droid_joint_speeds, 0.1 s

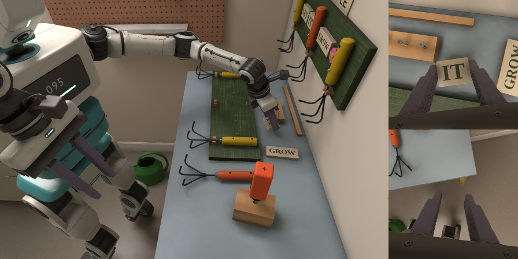R joints 112 46 -75 127 -77 96 -98, 376 -137 1134, 33 11 -94, 5 -99 -10, 40. L joints 70 46 -66 73 52 -83 62, 636 414 917, 33 26 -91, 61 -79 0, 55. Torso joints 381. Base. Camera 676 -282 1545, -33 62 -71, 90 43 -5

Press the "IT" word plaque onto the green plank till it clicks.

[0.00, -0.01, 0.00, 0.00, 0.00, 0.00, 0.00, 0.69, -0.25, 0.83, 0.19, 0.82, 0.31, 0.08, -0.25, 0.65, 0.000, 0.000, 0.000, 0.00]
